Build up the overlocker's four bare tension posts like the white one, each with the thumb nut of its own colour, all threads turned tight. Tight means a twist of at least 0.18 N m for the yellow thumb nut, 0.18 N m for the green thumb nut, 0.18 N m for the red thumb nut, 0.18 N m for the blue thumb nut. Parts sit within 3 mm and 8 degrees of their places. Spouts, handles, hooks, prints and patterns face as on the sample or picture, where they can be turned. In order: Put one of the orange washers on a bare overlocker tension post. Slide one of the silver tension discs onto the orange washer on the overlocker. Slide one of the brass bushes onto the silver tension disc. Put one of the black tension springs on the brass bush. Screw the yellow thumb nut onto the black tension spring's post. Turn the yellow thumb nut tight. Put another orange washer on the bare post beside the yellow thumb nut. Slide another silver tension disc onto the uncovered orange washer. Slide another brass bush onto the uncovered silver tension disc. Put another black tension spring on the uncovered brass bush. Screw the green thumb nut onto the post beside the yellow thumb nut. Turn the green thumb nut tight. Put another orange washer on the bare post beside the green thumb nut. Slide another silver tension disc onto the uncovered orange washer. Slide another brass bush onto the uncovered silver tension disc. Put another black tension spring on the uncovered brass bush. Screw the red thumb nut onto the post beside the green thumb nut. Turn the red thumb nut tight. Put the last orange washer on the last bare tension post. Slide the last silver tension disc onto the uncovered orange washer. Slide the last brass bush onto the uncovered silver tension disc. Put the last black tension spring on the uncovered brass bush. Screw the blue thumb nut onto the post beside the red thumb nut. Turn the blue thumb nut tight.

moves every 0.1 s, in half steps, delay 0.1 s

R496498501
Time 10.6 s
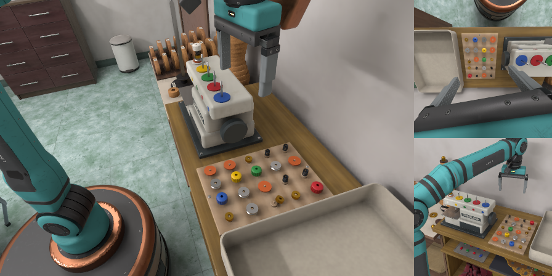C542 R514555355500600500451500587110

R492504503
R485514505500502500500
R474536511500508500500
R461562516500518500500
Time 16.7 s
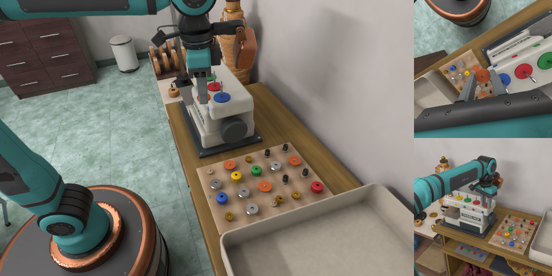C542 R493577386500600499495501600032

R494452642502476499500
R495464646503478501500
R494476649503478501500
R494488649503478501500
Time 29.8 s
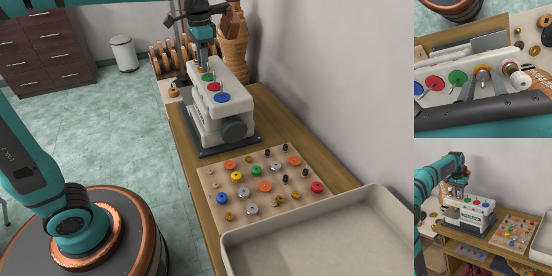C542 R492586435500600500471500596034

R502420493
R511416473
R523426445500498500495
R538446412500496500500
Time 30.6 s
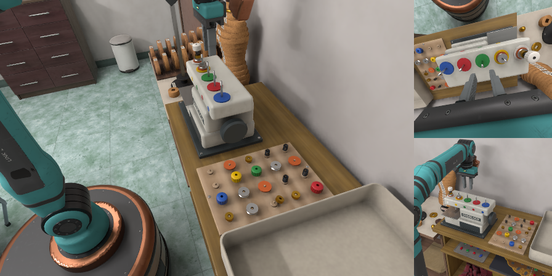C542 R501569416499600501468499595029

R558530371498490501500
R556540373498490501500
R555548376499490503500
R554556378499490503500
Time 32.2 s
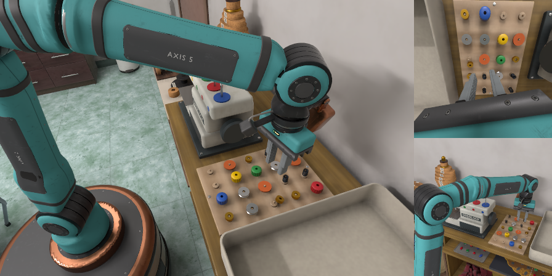C542 R534613345494600502449496586029

R510558469
R503532486
hold
hold
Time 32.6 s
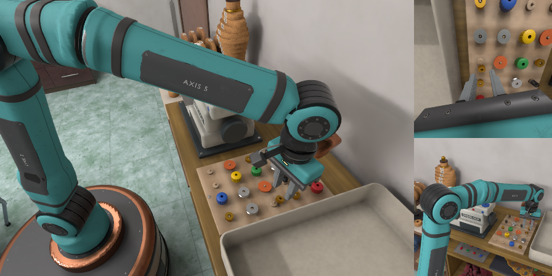C542 R537622339494600502449496586029

R498500501500498500500
hold
hold
hold
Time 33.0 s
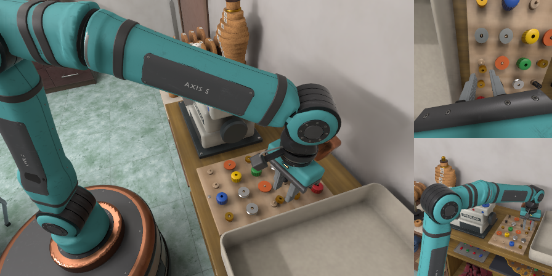C542 R537623339494600501448496585029

R496502501500498500500
R496508501500496500500
R496520501499492498500
R496530501499492498500
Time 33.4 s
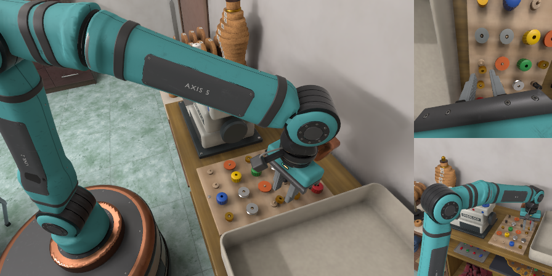C542 R537625339494600501447496584029

R496530501
R498522501500496500500
R498512501
hold
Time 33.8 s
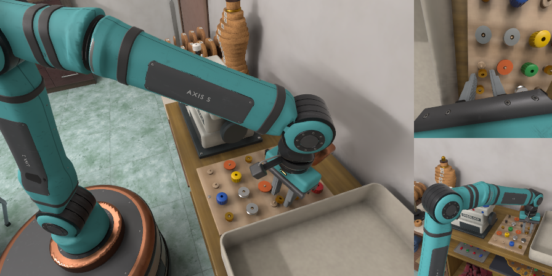C542 R537629339494600501444496583029

hold
R498498501500500500471
hold
hold
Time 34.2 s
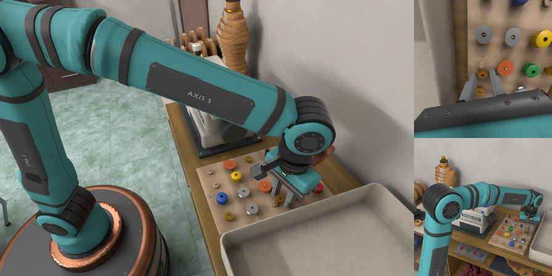C542 R537629339494600501444496583018

hold
R496494501
R496484501
R495466504
R490438519501502497500
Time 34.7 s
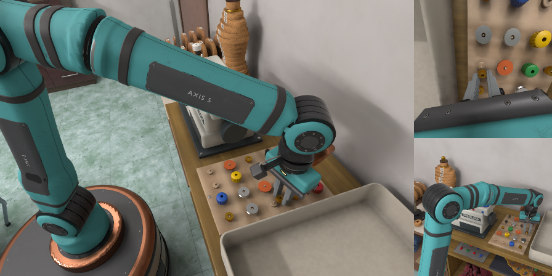C542 R536628339494600501444496583018

R481412537501502496500
R472394559502504493500
R465386574503506490500
R460388584504506488500
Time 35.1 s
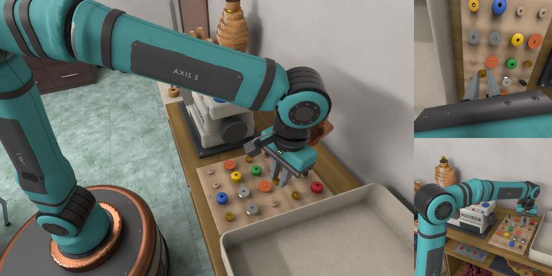C542 R533613347498600502445497584018

R457390592506506487500
R454396597506508487500
R453398600506508487500
R453404604506508487500
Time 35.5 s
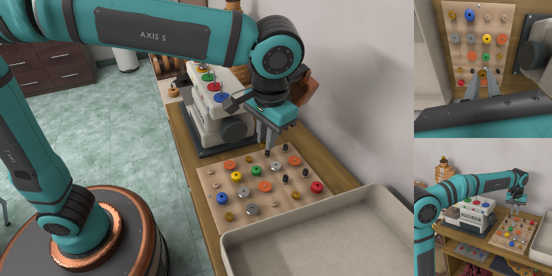C542 R526596362505600504449499586018

R449406606505508485500
R448412610505508485500
R447416613506506487500
R446422615506506487500
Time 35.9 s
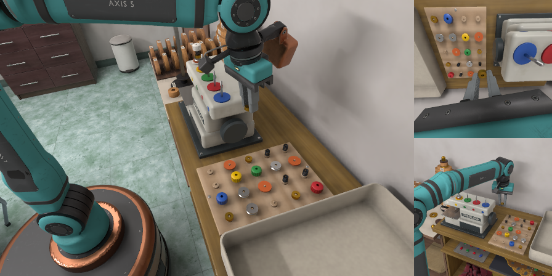C542 R519582379513599506452501588018

R445428618506506487500
R442434621508508487500
R440440624508508487500
R440450628508508487500
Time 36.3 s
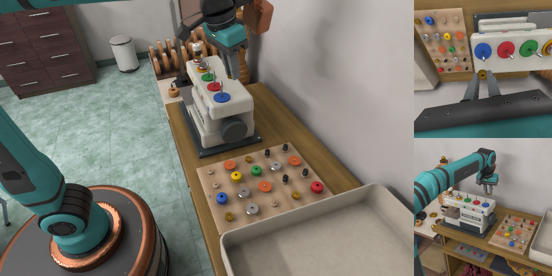C542 R510571399520598509456501590018

R439460631508506487500
R437474633508506487500
R439488631509506488500
R440508624507506489500
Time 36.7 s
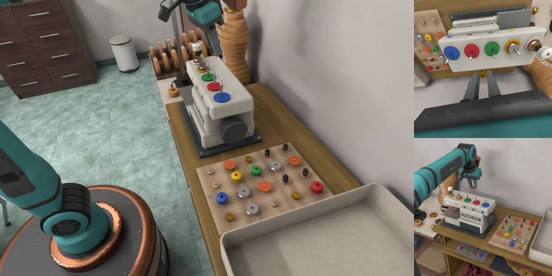C542 R500566420528595511460501592018

R446528611505504492500
R461540580
R475540549
R487528522
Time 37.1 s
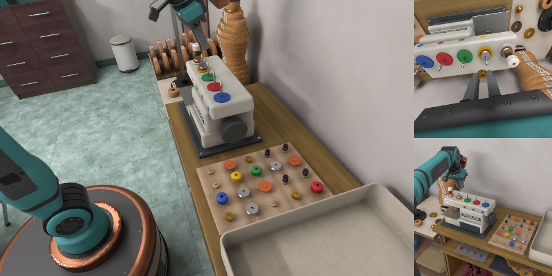C542 R493572434532594512461501592018

hold
R496504501
hold
hold
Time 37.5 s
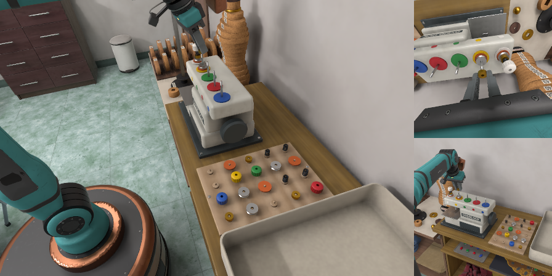C542 R493574436532594513461500592018

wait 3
R499498498
hold
hold
R499502498
R497504499
R497508499
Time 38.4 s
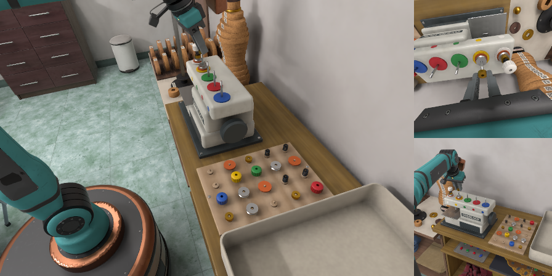C542 R493574435532594513461500592018

R497510499
R497516499
R497522499
R499530498
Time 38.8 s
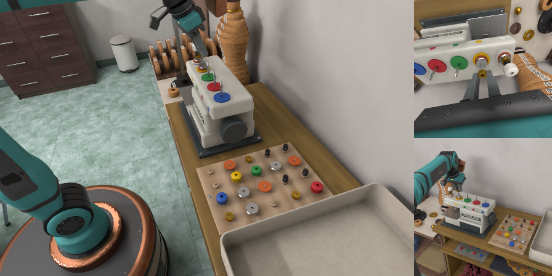C542 R493577435531594513461500592018

R499536498
R499534498
R497526499
R497514499
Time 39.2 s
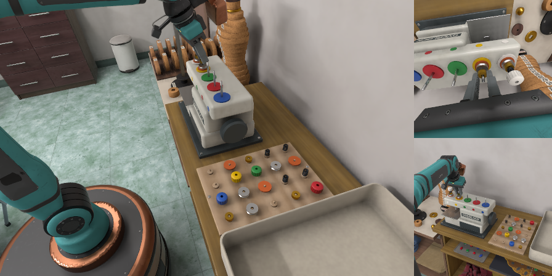C542 R493582435532594513461500592018

R497508499500500500510
R499502498500500500509
hold
hold
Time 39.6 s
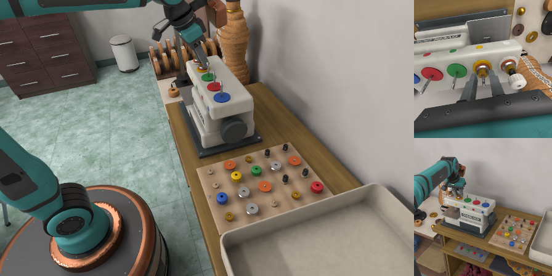C542 R493583435531594513461500592027

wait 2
R498486501
R499468498
R501446496
R506432487
R525436463501500502500
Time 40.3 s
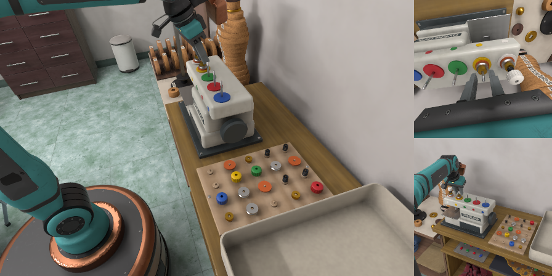C542 R493578435531594513461500592027

R545452435499500504496
R565472409496500508500
R576488392495500510500
R581502383494500513500
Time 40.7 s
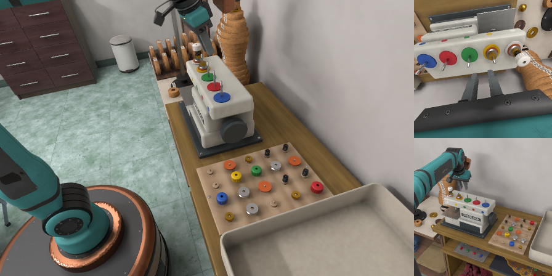C542 R500571425529595512461500592023

R582510381494500513500
R582520381492500513500
R582528381492500513500
R581540383492500513500
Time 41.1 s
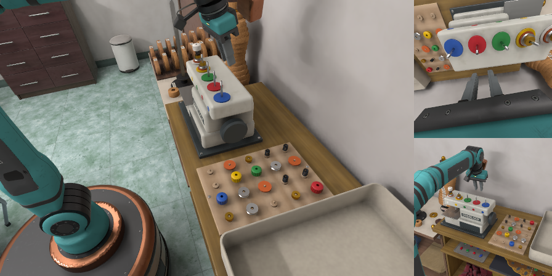C542 R514573406521597509461500592023

R578548387492502513500
R573562391492500513500
R570576398494500513500
R559592411495500515500
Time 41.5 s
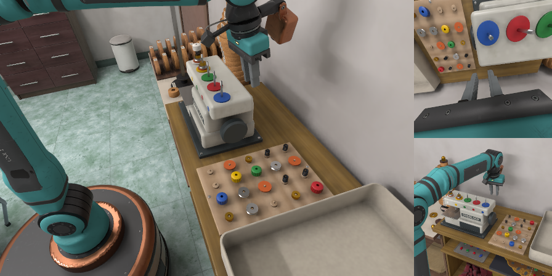C542 R527582388514599506461500592023

R549608425495500515500
R532624446492500513500
R518634466492500513500
R503634486493500511500
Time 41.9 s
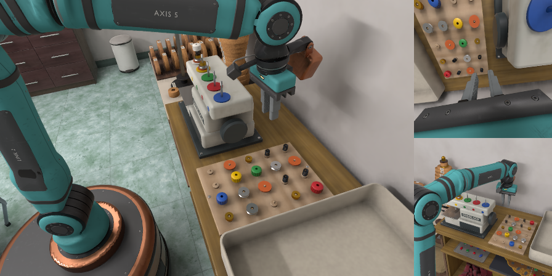C542 R535600377506600503461499592023

R495628498495500510500
R492602503
R493574505
R497540503
